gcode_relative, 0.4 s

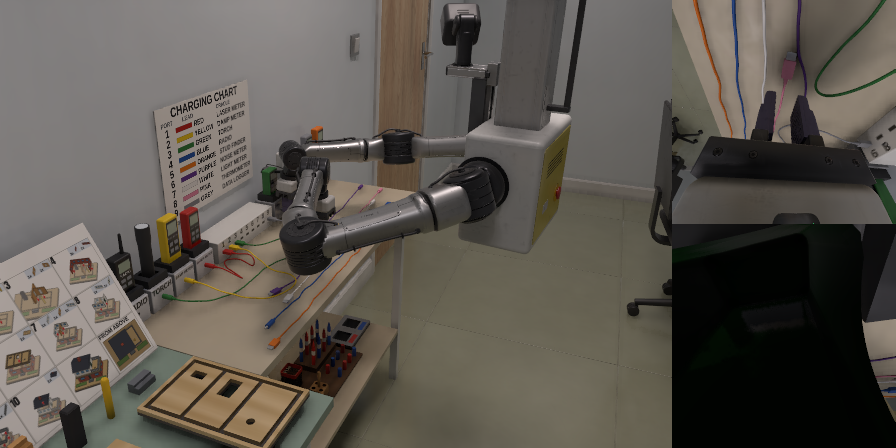R 661 42 39, 8 1 -100, 12 -99 -1, 11. L 464 199 68, 0 0 -100, 99 12 0, 22. Base. Camera -366 1472 768, 47 -78 -41, -86 -52 0

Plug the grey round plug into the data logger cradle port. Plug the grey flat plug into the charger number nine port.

T1 G91 G1 X7.6 Y1.2 Z0.0 A0.0 B-0.6 C0.0 S0.0
T2 G91 G1 X-0.1 Y0.1 Z-0.2
